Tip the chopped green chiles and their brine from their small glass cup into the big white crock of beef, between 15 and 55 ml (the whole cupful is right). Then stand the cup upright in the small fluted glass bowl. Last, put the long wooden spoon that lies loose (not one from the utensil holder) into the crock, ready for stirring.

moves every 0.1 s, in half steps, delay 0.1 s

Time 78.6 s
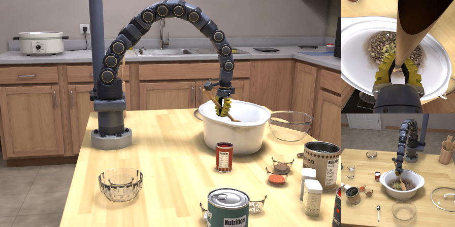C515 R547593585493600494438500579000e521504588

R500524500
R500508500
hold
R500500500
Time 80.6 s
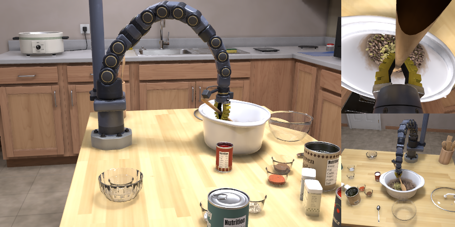C515 R547598586497600498439500579000e520507585

hold
hold
hold
hold
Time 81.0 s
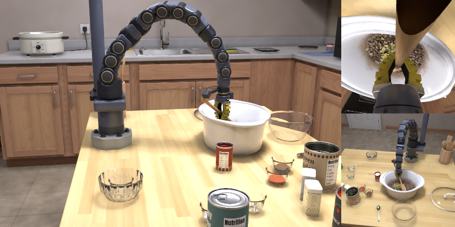C515 R547598586497600498439500579000e521507585

hold
hold
hold
hold
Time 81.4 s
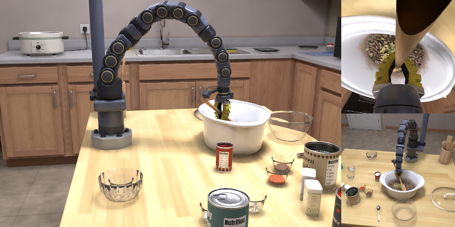C515 R547598586497600498439500579000e521507585

hold
hold
hold
hold
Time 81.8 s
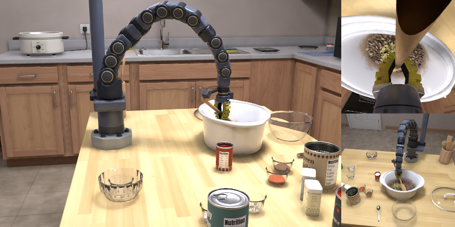C515 R547598586497600498439500579000e521507585

hold
hold
hold
hold
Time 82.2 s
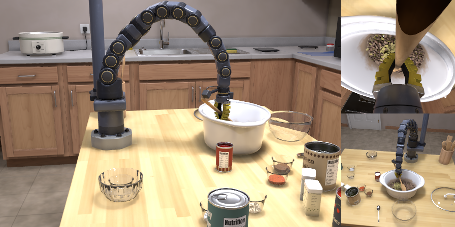C515 R547598586497600498439500579000e520507585

hold
hold
hold
hold
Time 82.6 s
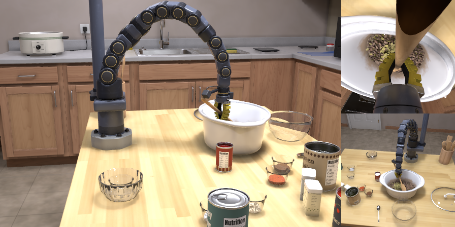C515 R547598586497600498439500579000e521507585

hold
hold
hold
hold
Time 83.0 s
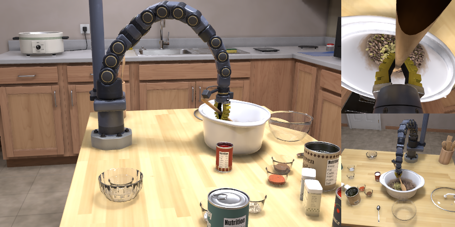C515 R547598586497600498439500579000e521507585

hold
hold
R498504499
R495510496501500498500
